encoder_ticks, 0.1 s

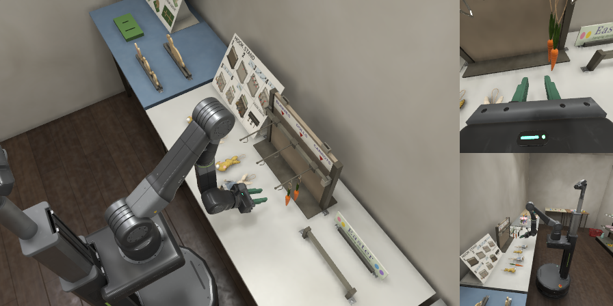R joints -9 63 118 14 -63 0, 547 -38 95, 87 -8 -49, -9 -100 0, 33. Torso joints 505. Base. Camera 141 -625 1456, 24 51 -83, 87 -49 -4
1950,2770,3394,2204,1334,2053,33,505,0,0,2048

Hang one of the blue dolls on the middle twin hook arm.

1945,2714,3398,2155,1480,2079,33,505,0,0,2048
